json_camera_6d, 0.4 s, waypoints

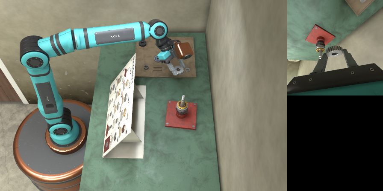R 169 -127 1523, 48 77 41, 68 -63 38, 51. Base. Camera 1399, -4 -56 -83
{"arm": {"position": [0.169, -0.127, 1.523], "rotation": [-0.555, -0.097, 0.826, 0.678, -0.629, 0.381], "gripper": 0.051}, "base": [0.000, 0.000, 0.000]}

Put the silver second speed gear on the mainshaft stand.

{"arm": {"position": [0.179, -0.050, 1.421], "rotation": [-0.339, -0.235, 0.911, 0.889, -0.398, 0.228], "gripper": 0.041}, "base": [0.000, 0.000, 0.000]}
